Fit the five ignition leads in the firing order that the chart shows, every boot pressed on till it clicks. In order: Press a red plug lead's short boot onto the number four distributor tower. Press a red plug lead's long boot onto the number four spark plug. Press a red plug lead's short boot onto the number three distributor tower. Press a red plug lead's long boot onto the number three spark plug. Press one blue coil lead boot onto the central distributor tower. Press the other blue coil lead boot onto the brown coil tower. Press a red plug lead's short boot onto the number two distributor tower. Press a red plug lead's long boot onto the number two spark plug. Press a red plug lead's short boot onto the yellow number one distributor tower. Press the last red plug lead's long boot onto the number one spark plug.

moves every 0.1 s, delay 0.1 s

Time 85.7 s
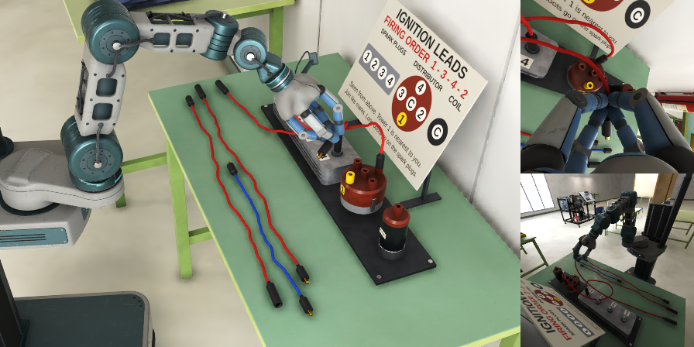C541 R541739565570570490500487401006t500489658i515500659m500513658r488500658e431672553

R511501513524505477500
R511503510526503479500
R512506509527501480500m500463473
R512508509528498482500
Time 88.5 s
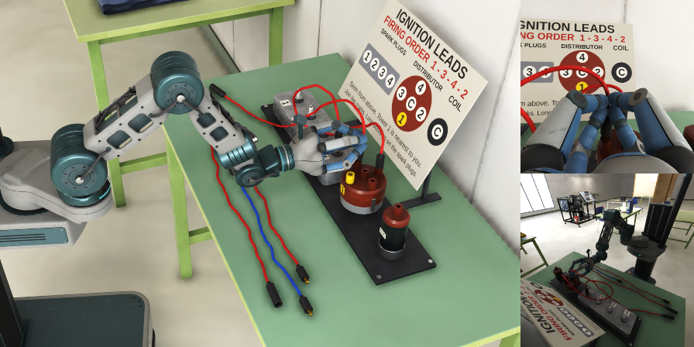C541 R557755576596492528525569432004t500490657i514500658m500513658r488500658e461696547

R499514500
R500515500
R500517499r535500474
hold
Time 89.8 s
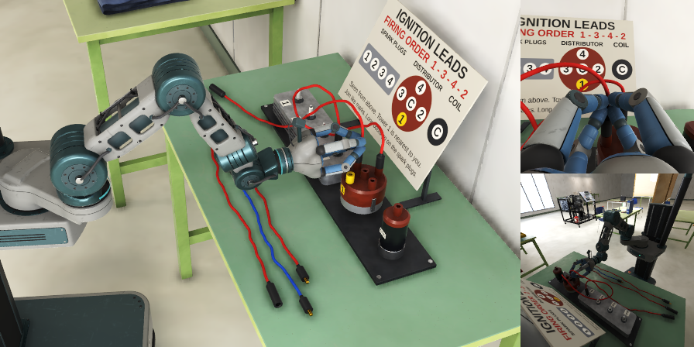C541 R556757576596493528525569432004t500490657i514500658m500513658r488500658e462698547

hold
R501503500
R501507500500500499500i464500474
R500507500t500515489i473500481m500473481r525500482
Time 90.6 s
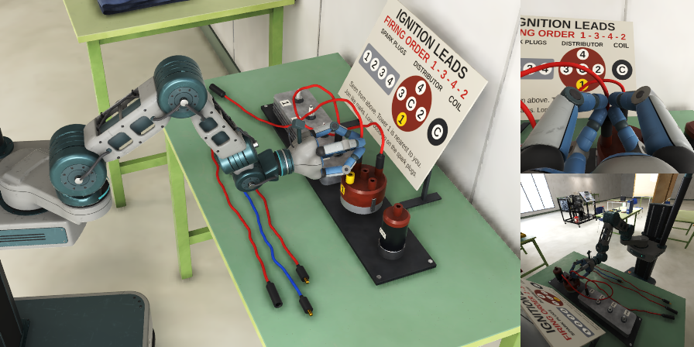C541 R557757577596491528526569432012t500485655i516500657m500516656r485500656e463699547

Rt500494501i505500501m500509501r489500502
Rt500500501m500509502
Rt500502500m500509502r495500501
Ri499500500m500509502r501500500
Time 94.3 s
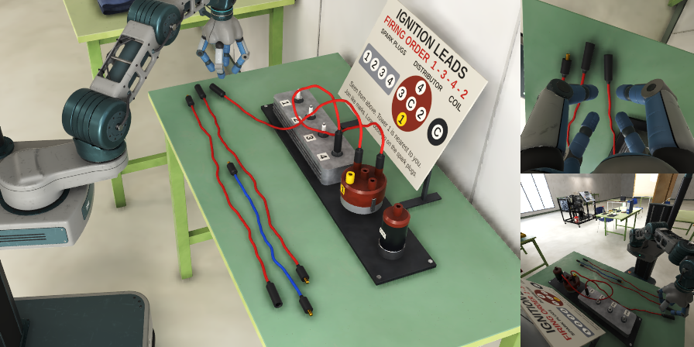C541 R474777684500600499599500489044t500469658i531500658m500532658r469500657e440704620

R500526503
R500513501
R500504500
hold
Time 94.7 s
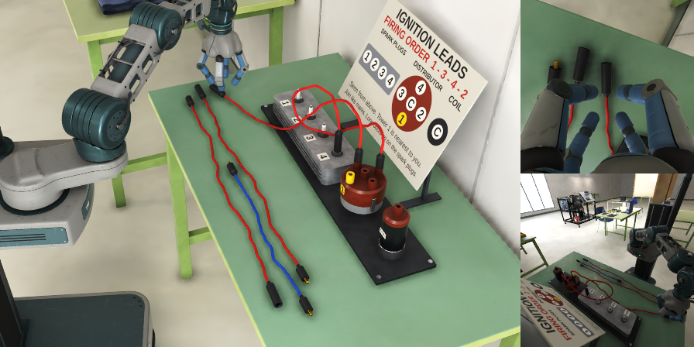C541 R474786686500600500599500490044t500469658i531500658m500532658r469500657e441709623

hold
R500499500500499500500
hold
R501505499500501500500
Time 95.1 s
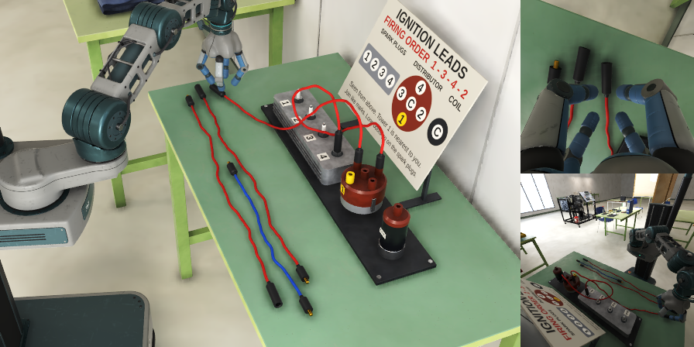C541 R474786686500600500600500491044t500469658i531500658m500532658r469500657e441708623

R501516497500502500500
R501522497
R500521499500501500500
R500517500
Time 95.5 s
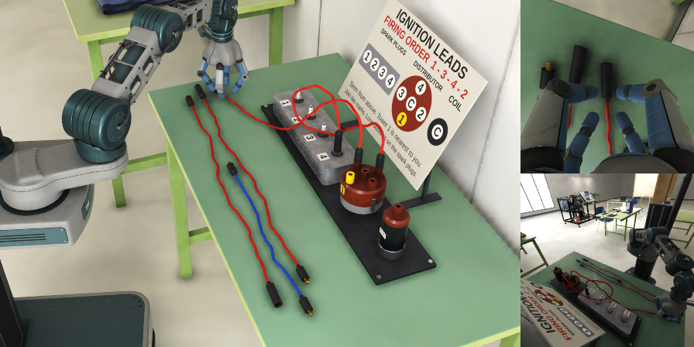C541 R474794685500600500599500489044t500469658i531500658m500532658r469500657e441711623

R500512500
R500506499
R500502499
hold
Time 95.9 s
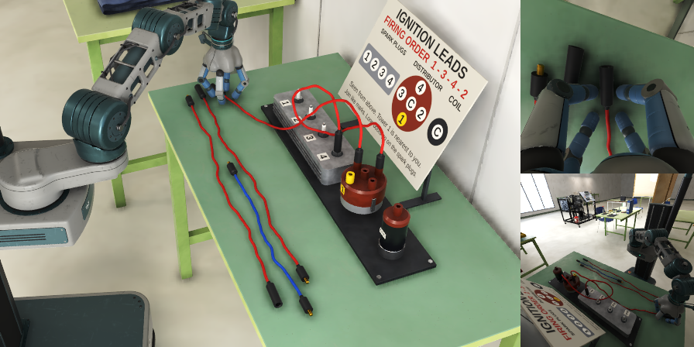C541 R474797685500600500599500488044t500469658i531500658m500532658r469500657e442712624

hold
R500501500t500505500i495500500m500494500r505500500
hold
Rt500505500i495500500
Rt500505500i495500500m500494500r505500500
Rt500505500i495500500m500494500r505500500
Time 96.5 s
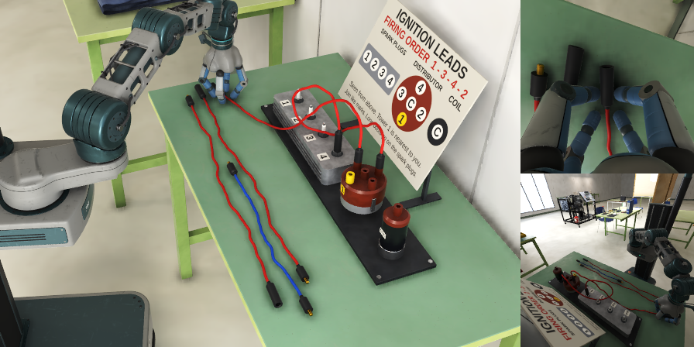C541 R474797685500600500599500488035t500473658i527500658m500527658r473500657e442712624

Rt500503500i498500500m500494500
Rt500500499i500500499m500494500r505500500
Rm500494499r505500500
Rm500494500r505500500
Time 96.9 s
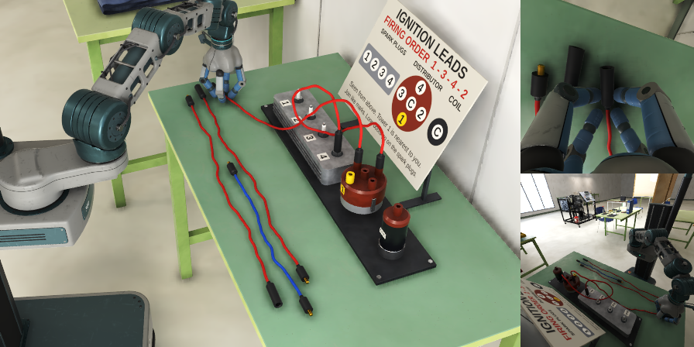C541 R474797685500600500599500489025t500476658i525500658m500520658r478500657e442712624

R500501500m500495500r505500500
Rm500495500r505500500
Rt500500501i501500500m500494500r505500500
Rr506500499
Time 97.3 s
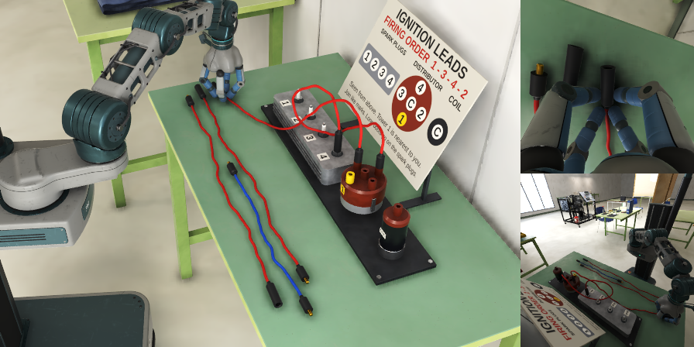C541 R474797685500600500599500488022t500475657i526500657m500515658r483500658e442712624

Rm500493499r507500499
Rt500500499m500497498r508500498
Rt500503499m500496498r504500498
Rt500511496i487500495m500483491r517500491
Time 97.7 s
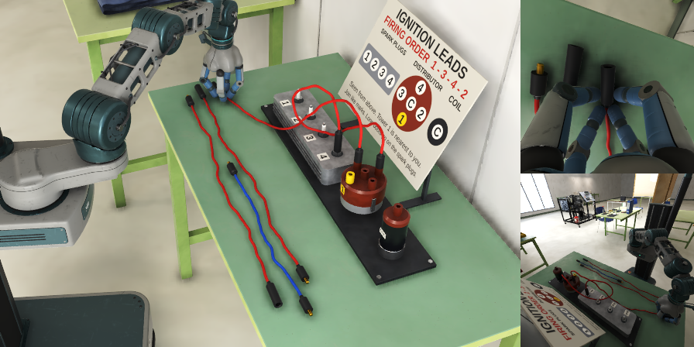C541 R474797685500600500599500488021t500474658i527500657m500514659r484500659e442712624

Rt500519491i474500487m500470481r529500481
Rt500524487i466500480m500462472r537500473
hold
Rm500464473
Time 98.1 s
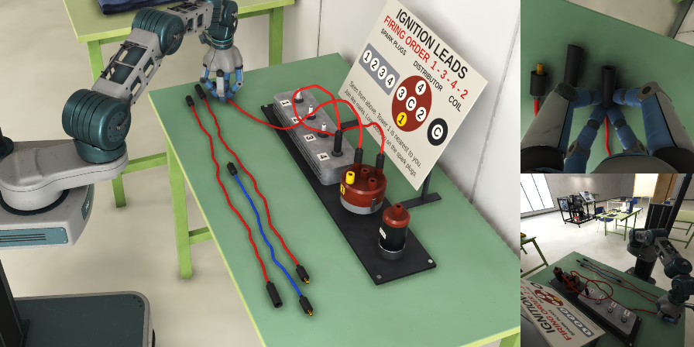C541 R474797685500600500599500488014t500479656i523500656m500512658r486500658e442712624

Ri469500481
hold
hold
hold
hold
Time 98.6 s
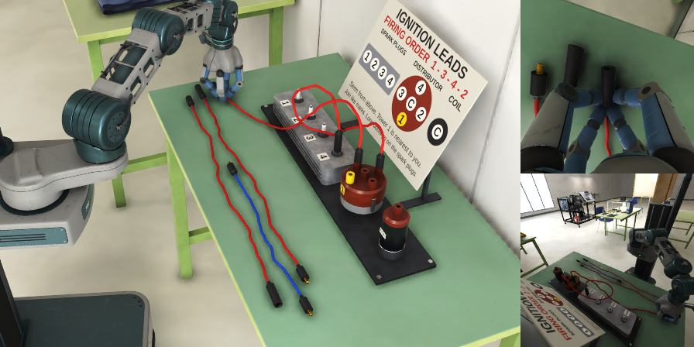C541 R474797685500600500599500488014t500479656i523500656m500512658r486500658e442712624

hold
hold
hold
hold
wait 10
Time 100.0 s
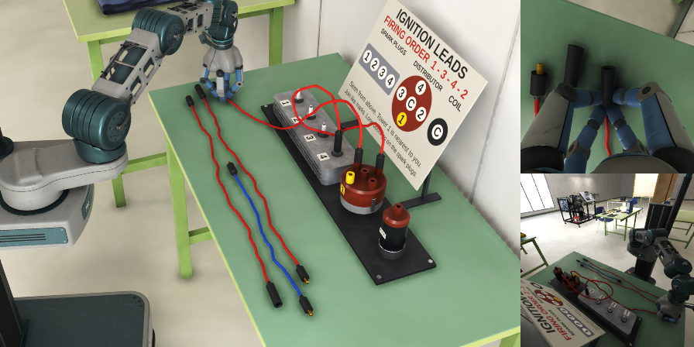C541 R474797685500600500599500488013t500480656i523500656m500512658r486500658e442712624

hold
hold
hold
hold
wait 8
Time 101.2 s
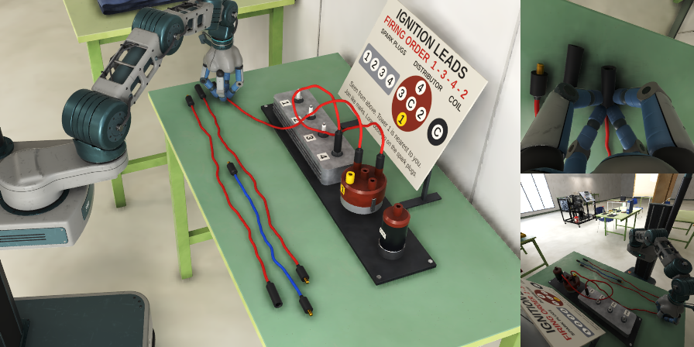C541 R474797685500600500599500488013t500480656i523500656m500512658r486500658e442712624

hold
hold
hold
hold
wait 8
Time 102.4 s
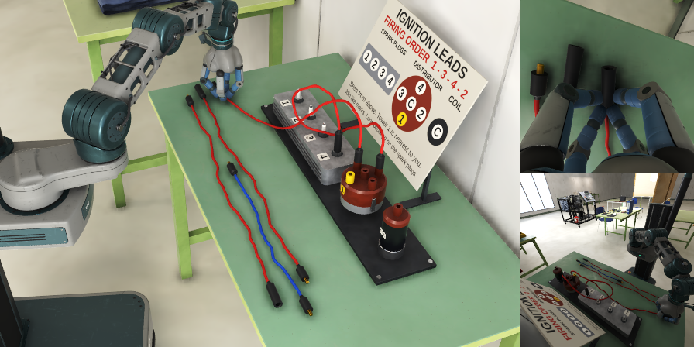C541 R474797685500600500599500488013t500480656i523500656m500512658r486500658e442712624

hold
hold
hold
hold
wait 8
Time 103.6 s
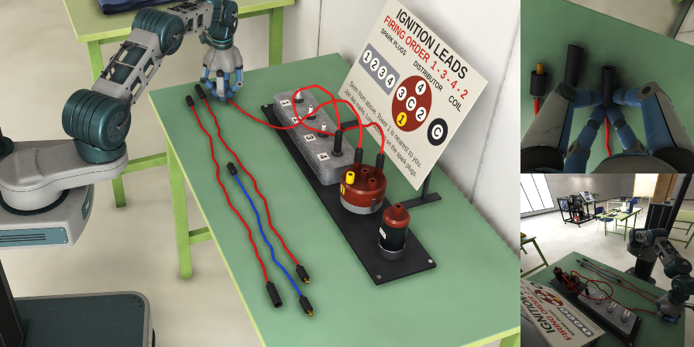C541 R474797685500600500599500488013t500480656i523500656m500512658r486500658e442712624

hold
hold
hold
hold
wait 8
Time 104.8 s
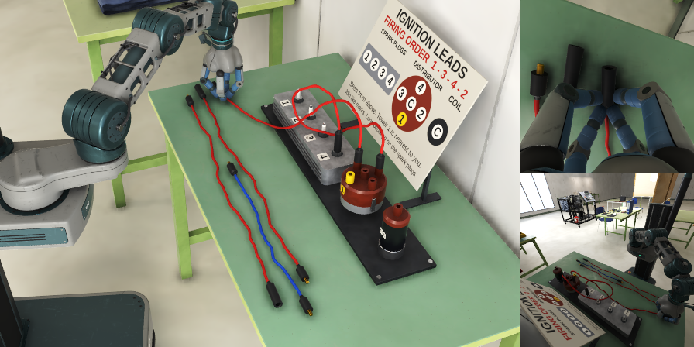C541 R474797685500600500599500488013t500480656i523500656m500512658r486500658e442712624

hold
hold
hold
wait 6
R500488500
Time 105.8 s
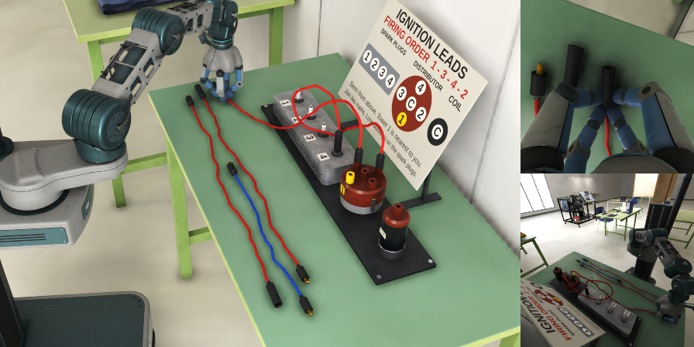C541 R474797685500600500599500488013t500480656i523500656m500512658r486500658e442712624

R500473498e499491493
R500458493502500500500
R502452487505498499500
R505455483513493495500
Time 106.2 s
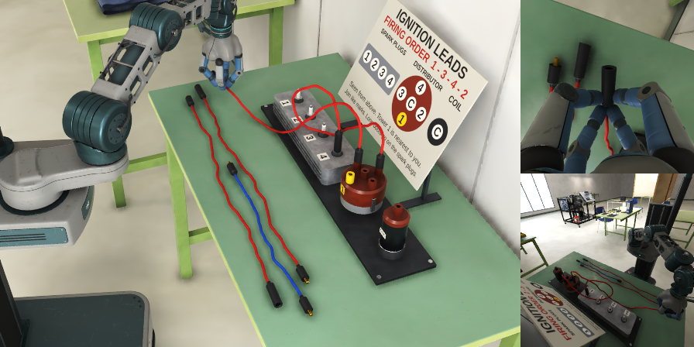C541 R474785683501600502599500489013t500480656i523500656m500512658r486500658e441708620

R506462480520487491500
R507470478520483487500
R507476480518480484500
R508480482515480481500
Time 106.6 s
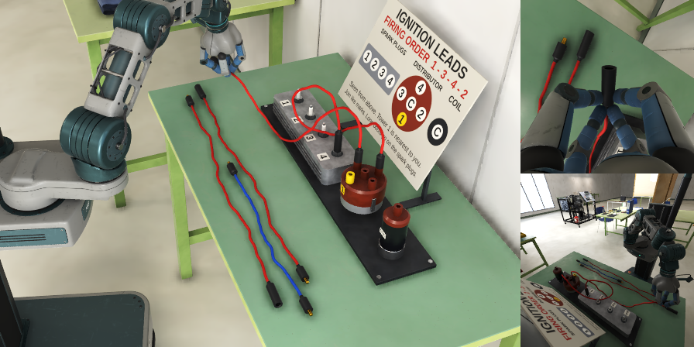C541 R477769675513595529599485508013t500480655i523500656m500512658r487500658e438692597

R510480480513481479500
R511481479511483476500
R512483479509485474500
R513483479507486472500
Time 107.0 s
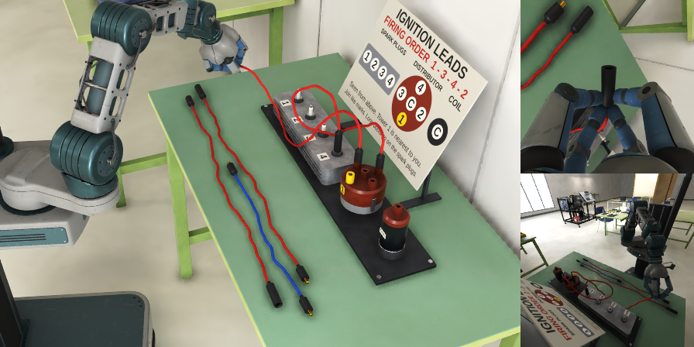C541 R482761668531580552583451527014t500480655i523500656m500513658r487500658e431683576

R515483479505488471500
R516484479502490471500
R516486479500492470500
R517487480499494469500
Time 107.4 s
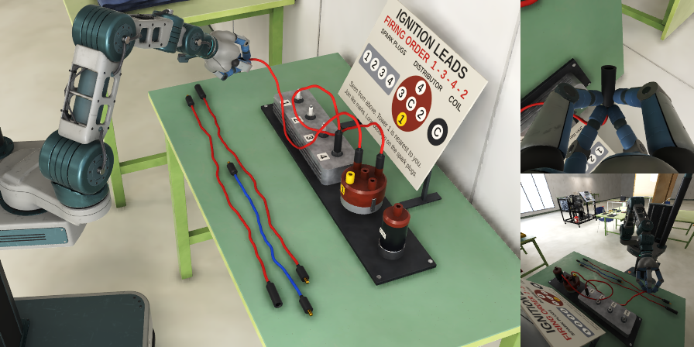C541 R490753659551558563549420535014t500480655i523500656m500513659r487500657e425680565

R518488480497495468500e493506494
R518489481495497469500
R518490480494500469500
R519492482493501469500
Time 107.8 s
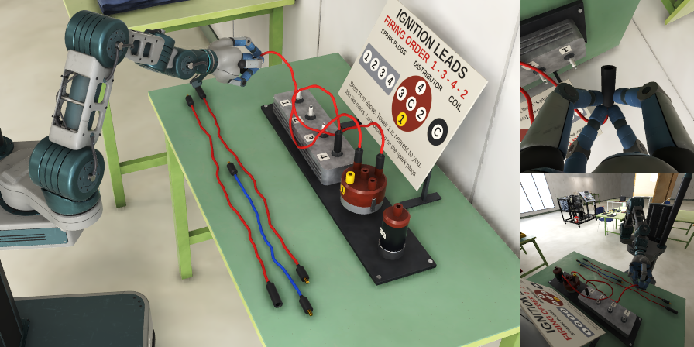C541 R498747650569533565505409541014t500480655i523500657m500513659r488500657e422681561

R521492482491503469500
R524492479490505470500
R529493476490506473500
R540496470492505482500
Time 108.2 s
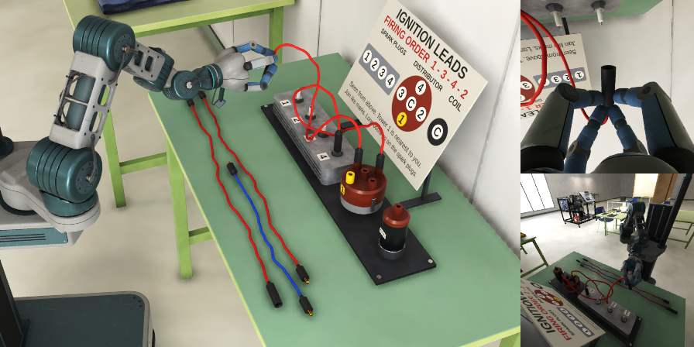C541 R508743642580507559468422553014t500481655i523500657m500513659r488500657e424687567

R549499465496503491500
R553508465
R551518470
R543526477
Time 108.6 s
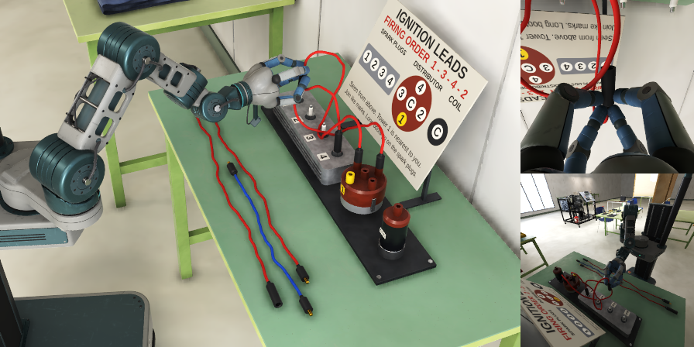C541 R529745628583500555460430559014t500481655i524500657m500513659r488500657e436690565

R533531484
R520530492
R510525497
R503515500
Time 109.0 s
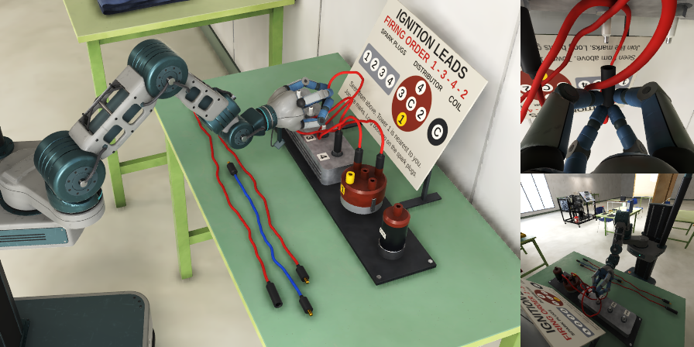C541 R541756622583499555460429559014t500481655i524500657m500513659r488500657e450698562

hold
hold
hold
hold
hold
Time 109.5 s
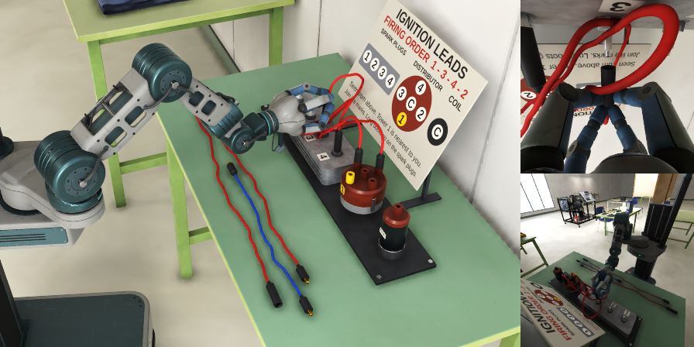C541 R542759622583500556461429559014t500481655i524500657m500513659r488500657e452701562

hold
hold
hold
hold
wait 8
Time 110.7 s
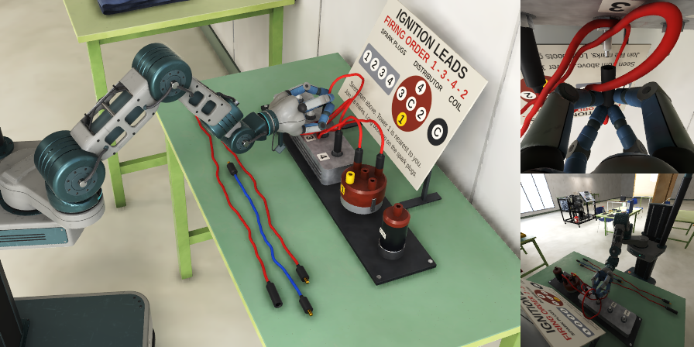C541 R542759622583500556461429559013t500481655i524500657m500513659r488500657e452701562

hold
hold
hold
hold
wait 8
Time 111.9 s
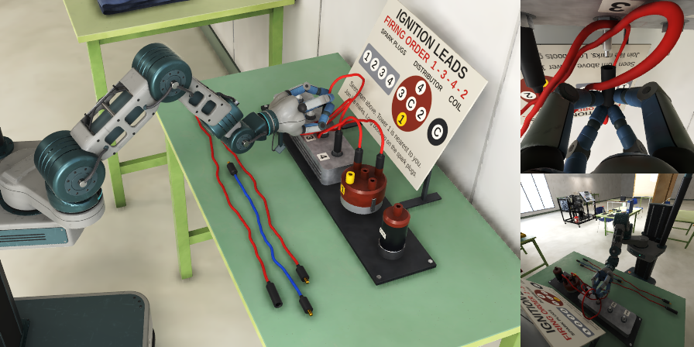C541 R542759622583500556461429559013t500481655i524500657m500513659r488500657e452701562

hold
hold
hold
hold
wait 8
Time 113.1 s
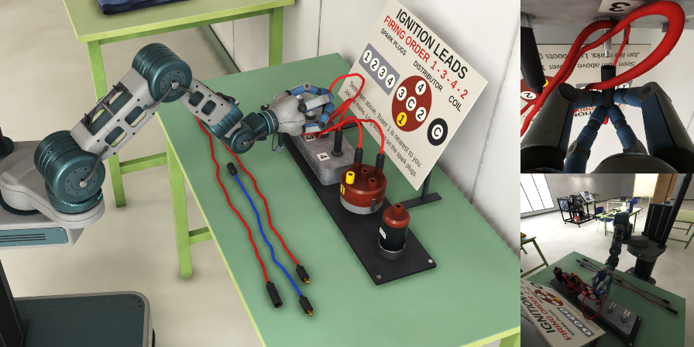C541 R542759622583500556461429559013t500481655i524500657m500513659r488500657e452701562

hold
hold
hold
hold
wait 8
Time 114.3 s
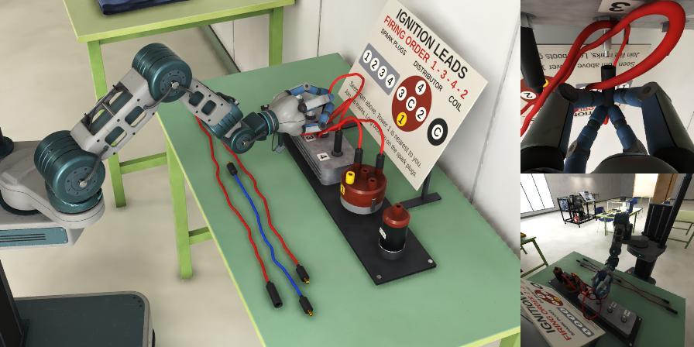C541 R541759622583500556461429559013t500481655i524500657m500513659r488500657e452701562

hold
hold
hold
hold
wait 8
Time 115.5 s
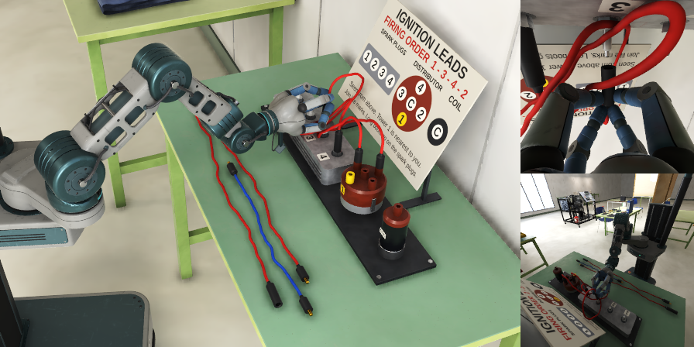C541 R541759622583500556461429559013t500481655i524500657m500513659r488500657e452701562

hold
hold
hold
hold
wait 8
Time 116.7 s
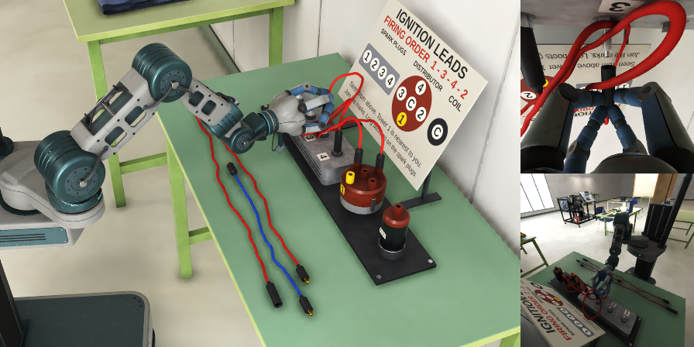C541 R541759622583500556461429559012t500481655i524500657m500513659r488500656e452701562

hold
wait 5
R498501498501500497500
R497502496502500495500
R498504497502500496500
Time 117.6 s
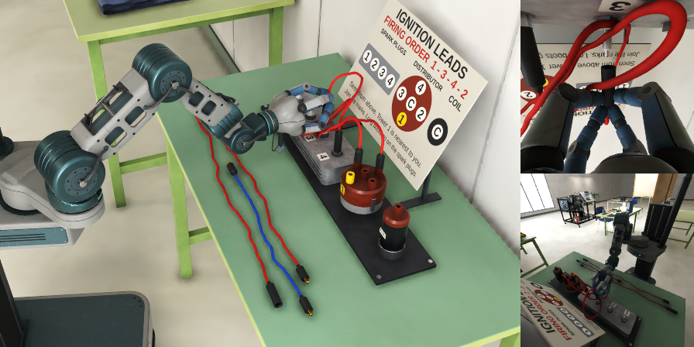C541 R541759622583498556459429558012t500481655i524500657m500513659r488500656e452701562

R499505498
R499507499
R500507499
R500509500e501507502
